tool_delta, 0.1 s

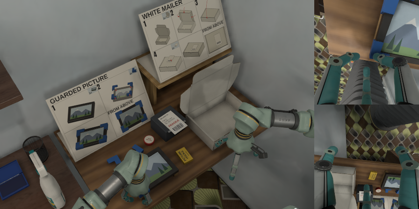R 282 1014 642, 0 100 0, -97 0 -23, 142, tips 0 -82 147, 71 41 147, -71 41 147. L -73 1136 549, 0 100 1, 20 -1 98, 38, tips 0 26 146, 24 -14 147, -24 -14 146. Base. Camera 2056, 0 75 67, 100 0 0

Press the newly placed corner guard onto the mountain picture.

R500499500500500500500 L499498517501500500501t500501501i501499500m500500500 B500500500
